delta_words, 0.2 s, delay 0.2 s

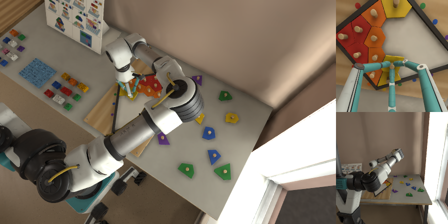R -194 903 505, 0 100 -1, -78 -1 -63, 9, tips 0 -11 199, 9 5 200, -10 6 199. Base. Camera 941, -1 92 40, 100 1 0

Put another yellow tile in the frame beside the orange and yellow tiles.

R down 7 away 2 tipaway 0 close 9t500506498i491495497m508495497
